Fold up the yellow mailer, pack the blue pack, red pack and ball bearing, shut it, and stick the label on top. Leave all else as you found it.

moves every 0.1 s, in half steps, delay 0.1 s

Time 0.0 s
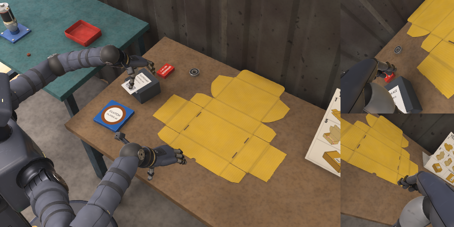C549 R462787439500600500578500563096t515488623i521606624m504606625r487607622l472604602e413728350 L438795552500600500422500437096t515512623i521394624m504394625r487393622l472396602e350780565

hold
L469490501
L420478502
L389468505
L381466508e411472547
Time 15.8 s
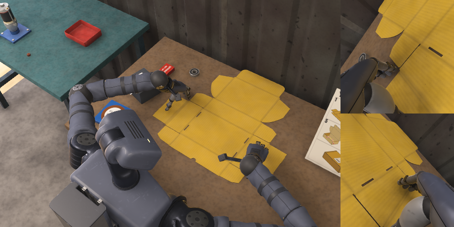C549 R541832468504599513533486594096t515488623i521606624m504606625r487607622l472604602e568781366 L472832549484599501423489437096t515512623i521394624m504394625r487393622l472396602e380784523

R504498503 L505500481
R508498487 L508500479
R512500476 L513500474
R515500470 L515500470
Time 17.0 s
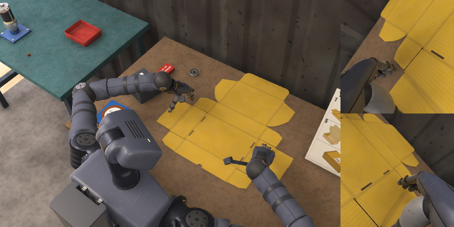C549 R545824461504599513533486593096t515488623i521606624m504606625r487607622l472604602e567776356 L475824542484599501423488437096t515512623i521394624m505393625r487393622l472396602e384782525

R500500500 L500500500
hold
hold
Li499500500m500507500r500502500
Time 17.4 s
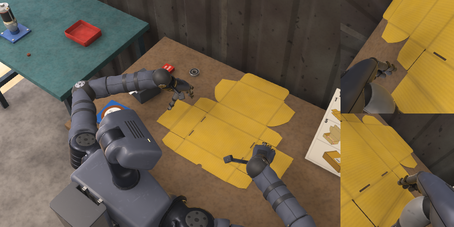C549 R545822460504599513533486594096t515488623i521606624m504606625r487607622l472604602e567776356 L475823542484599501423488437096t515512623i521394624m504393625r487393622l472396602e384781525

Li497500500m500533495r500520501l501508504
Li495500500m501556473r501552487l503537506
Li495500500m502553457r502563457l507561486
Li498500500m501530459r502544447l506556457
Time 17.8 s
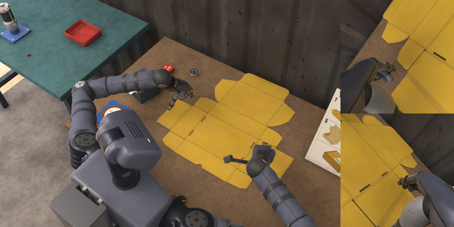C549 R545822460504599513533486594096t515488623i521606624m504606625r487607622l472604602e567776356 L475823542484599501423488437086t515512623i519394624m505426619r488416622l473407607e384781525

Li498498499m500510474r502516459l505528452
Li499499500m501502490r501502486l501504471
Lm500500495r500500498l500499493
R501500506498496500500 L503500492t500496501i499504501r500499497l500499497
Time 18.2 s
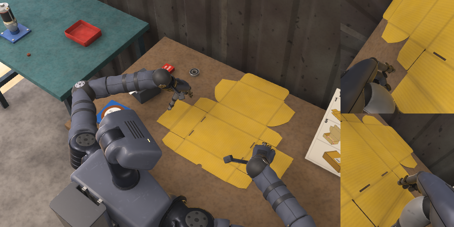C549 R545822460504599513533486594096t515488623i521606624m504606625r487607622l472604602e567776356 L475823542484599501423488437071t515512623i516395624m506457577r490460569l479462562e384781525

R504500533494476501500 L517504450501496494500t500488501i499512501l500500498
R510498561487456502500 L531506406502492490500i500517498
R514496573486448502500 L536504386504490490500t500488499i500514495r500500499
R513496577486448502500 L537504383504490490500t500490494i500513485
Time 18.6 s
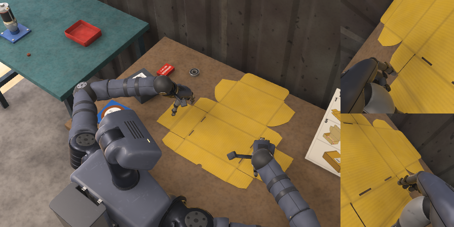C549 R546823467502600508516492598096t515488623i521606624m504606625r487607622l472604602e568775363 L479823531488599501424492435056t515502624i515407625m506456574r490459566l479461560e386783525

R513498575486448500500 L537502383504490489500t500487487i501510485
R511498577487446496500 L537500383504490489500t501488484i500504492e584522498
R509496577487446494500 L537504383504490490500t500495491i501502496e597522492
R509498575487446494500 L536504385504490490500t500498497i499500500
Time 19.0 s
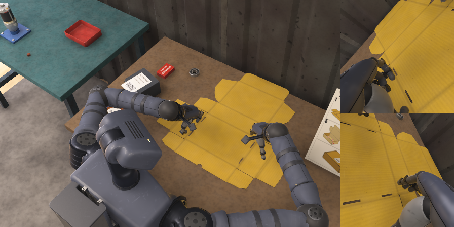C549 R549822484501600497475503597096t515488623i521606624m504606625r487607622l472604602e568774384 L487824505496600504430500429033t516487613i516421609m506456574r490460566l479461560e401789525

R511498575489446494500 L537506383504490490500t499498500i500504498m500500499r500500499l500500499e619524472
R509498575489446492500 L536510385504492490500t500498497i500501499m500501500r500501500l501500500e625492469
R508498568490450488500 L535514394504492490500t500497500i501503499m500500499r500500499e621464468
R507498562492456488500 L533516404503492492500t501492497i501507497m500500497r500500497l500499498e617456459
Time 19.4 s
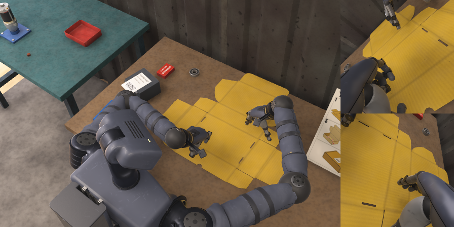C549 R551822500508599488438514577096t515488623i521606624m504606625r487607622l472604602e560773411 L495825479504600507435508424029t516484609i516423608m506456574r490460566l479461559e427792519

R507498544495468491500 L523512429503494494500t500500499i500499500m500500501r500499500l500500501e588466460
R505498519499486496500 L510506467m500500501r500500501l500500501e540480481
Li499495501e507494497
hold
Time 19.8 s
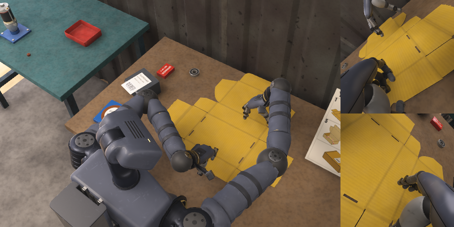C549 R552821510516598487423521560096t515488623i521606624m504606625r487607622l472604602e548771428 L500828464508599510439513422026t516482607i516424607m506457574r490460565l479461559e445785512

Lt500501500
hold
R500504500 L500502500
R500522500 L502516502e500492502
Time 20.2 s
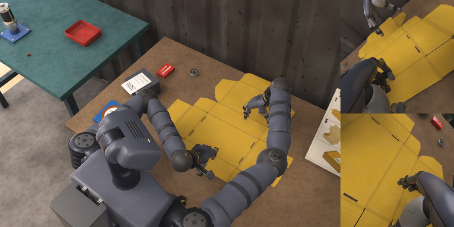C549 R553821510516598487423521560096t515488623i521606624m504606625r487607622l472604602e548771428 L500828464508599510439513422029t516484607i516422607m506456574r490460566l479461560e445785512

R500540502 L503532507e499486504
R502538502 L505534507e497494504
R502526502 L503528505e496508501
R500520500 L500524502e496510501
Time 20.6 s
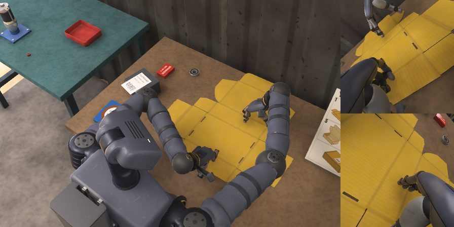C549 R553828510516598487423521560096t515488623i521606624m504606625r487607622l472604602e547774428 L501834465508599510439512422029t516484607i516422607m506456574r490460566l479461560e445783512

R498518500 L500520502
R498516500 L502512502
R500514498
Rm501503501
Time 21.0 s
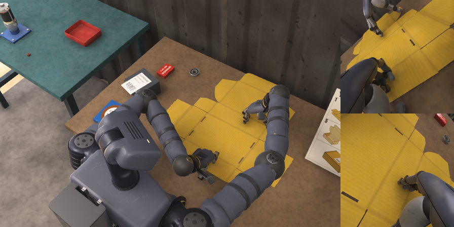C549 R552830510516598488423520561096t515488623i521606624m504604625r487607622l472604602e547775428 L501837466508599510439513422029t515483607i516422607m506456574r490460566l479461560e444785512

Lt501501500
R502514498 L501506504
R502522500m501504501 L503506507
R502532500m501504500 L505506509
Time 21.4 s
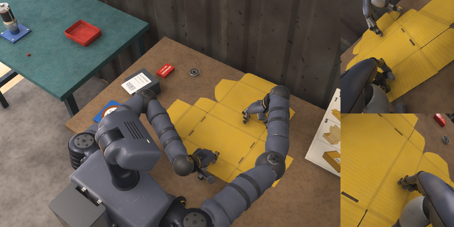C549 R553830510516598489423519561096t515488623i521606624m504605625r487607622l472604602e547776428 L501837466508599509439512422029t516484607i516422607m506456574r490460566l479461560e444785513

R502538498 L508506512
R503542496m500506500 L511506516
R503542496m500508501 L513506519
Rm499509502 L513506519
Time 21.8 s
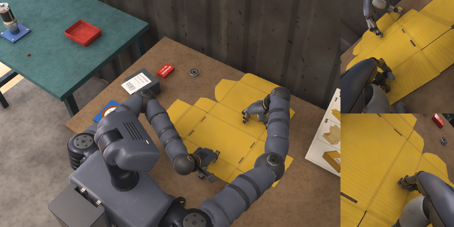C549 R552831511514599492423516561096t515488623i521606624m505602624r487607622l472604602e547777428 L502837467508599510439512422030t516484607i516422607m506456574r490460566l479461560e443785513

L510506514
Rm499511502
hold
Rm499513501
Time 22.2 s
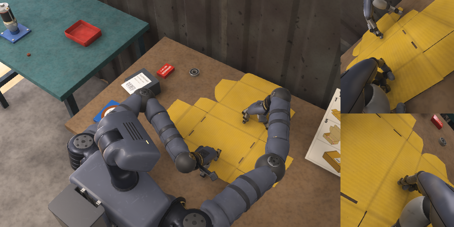C549 R552831511513599492423515561096t515488623i521606624m504602624r487607622l472604602e548777427 L503837468508599510439512422030t516484607i516422607m506456574r490460566l479461560e443784514

Rm499513501 L505504509
Rm499514501 L505500509
Rm499514500 L505494507
Rm499515500 L505488507t500499500
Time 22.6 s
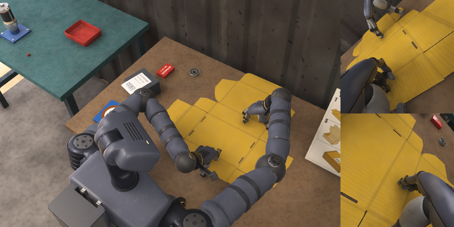C549 R552830511513599493423515562096t515488623i521606624m505603626r487607622l472604602e548777427 L503837469508599510439512422030t516485607i516422607m506456574r490460566l479461560e442784514

Rm498515499 L505486507
L505482507500500498500
Rm498516498 L505478507502500498500
L505474509t500498499e506478499
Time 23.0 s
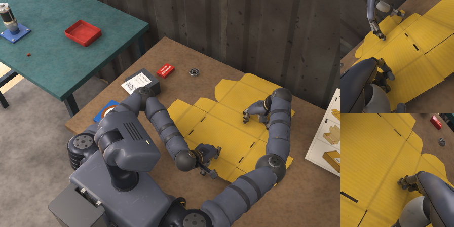C549 R553830510513599493423515562096t515488623i521606624m505603626r487607622l472604602e548777427 L503833469509599510439514422030t516485608i516422607m506456574r490460566l479461560e443783514

Rm498517498 L507472509502500498500e504478503
R500542500 L506468511e502478502
Rm498516498 L506468511500500498500t500501500e502474502
L508466514502500498500e506460499
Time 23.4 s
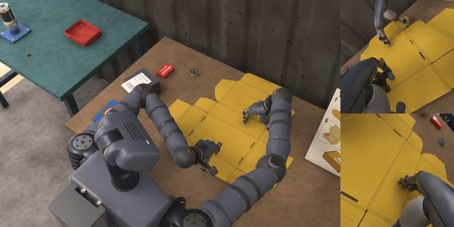C549 R553830510513599493422514562096t515488623i521606624m505606625r487607622l472604602e548777427 L504826469510599513439516422028t516483607i516422607m506456574r490460566l479461560e443778514

Rm497515498 L508468512502500498500e506450501
Rm497516498 L510468514502500498500e504454499
Re485504516 L509468516e500456500
L511468516500500498500e498450500
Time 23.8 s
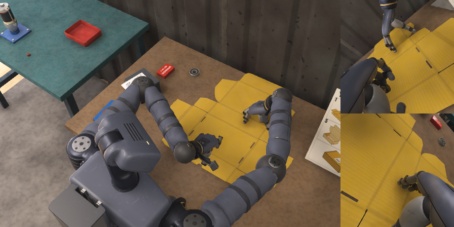C549 R553830510513599493422514561096t515488623i521606624m504606625r487607622l472604602e548777427 L505818471512598515440519423030t516484607i516422607m506456574r490460566l479461560e444769515

Rm497515497 L511470518502500498500e498460498
L513468520502500498500e494470501
L515468521502500498500
L514466523502500498500
